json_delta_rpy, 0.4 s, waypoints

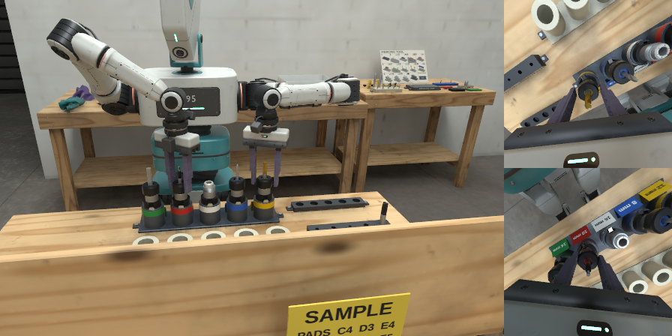R 333 -33 129, 0 0 -100, 61 79 0, 48. L 330 223 130, 0 0 -100, -37 -93 0, 59. Base. Camera 1347 31 611, -91 14 -39, 14 99 1

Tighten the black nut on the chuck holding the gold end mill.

{"right": {"position": {"x": 0.3, "y": -0.2, "z": 0.0}, "rotation": {"roll": 0.0, "pitch": 0.0, "yaw": -10.7}, "grip": 0.31}, "left": {"position": {"x": 0.1, "y": 0.1, "z": 0.0}}}
